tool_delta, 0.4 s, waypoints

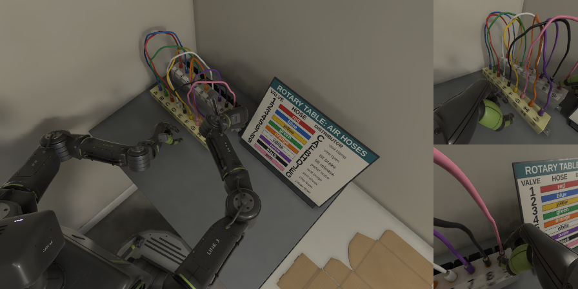R 81 918 571, -6 76 65, 99 -3 13, 7, tips 17 30 124, 16 60 126, 6 44 70, -9 41 63, -22 40 57. L -133 916 456, 63 74 24, 35 0 -94, 13, tips 15 -27 125, 15 -67 125, 7 -43 74, -10 -40 66, -21 -39 59. Base. Camera 1034, 1 91 42, 100 -1 0

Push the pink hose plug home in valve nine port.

R504499492500500500501t499500500i499503500m500500502r500500502l501499501 L500501499500500500501t500500500i500500500m500500500r500500500l501500500 B500500500
